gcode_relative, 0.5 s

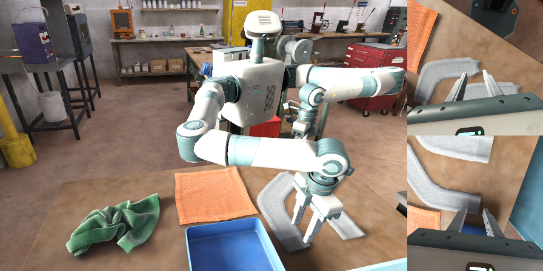R 660 -326 937, -7 3 -100, 95 -29 -7, 48. L 421 -74 955, 2 -7 -100, -32 95 -7, 48. Base. Camera 913 -808 1499, -75 45 -49, 52 86 0

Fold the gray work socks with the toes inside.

T1 G91 G1 X-1.6 Y2.8 Z-40.2 A0.1 B0.0 C0.5 S48.0
T2 G91 G1 X-3.3 Y0.5 Z-57.3 A0.1 B0.1 C0.5 S47.9
